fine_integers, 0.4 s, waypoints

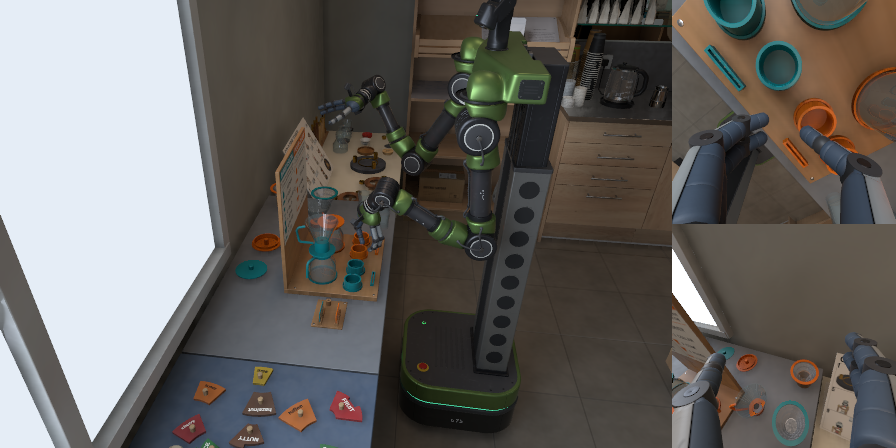R 596 -219 397, 85 40 -34, 42 -91 0, 126, tips 0 -75 146, 12 74 147, -12 74 147. L 387 188 94, 1 2 -100, 76 -65 0, 34, tips 0 26 145, 12 -25 146, -12 -25 146. Base. Camera 248 1663 1075, 14 -84 -52, -99 -16 -1
59635,-21946,39724,-23312,-5144,-16344,12610,0,-7488,14557,1151,7365,14673,-1152,7365,14673,38745,18811,9406,-28378,-13128,-312,3398,0,2605,14479,1152,-2463,14640,-1151,-2543,14618,0,0,0

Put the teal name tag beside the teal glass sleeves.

59664,-21908,39724,-23314,-5134,-16338,12610,0,-7483,14560,1152,7360,14675,-1151,7360,14675,39080,29738,9309,-26740,-16026,-219,2229,0,2255,14574,1151,-2218,14741,-1151,-2284,14719,47,8,3
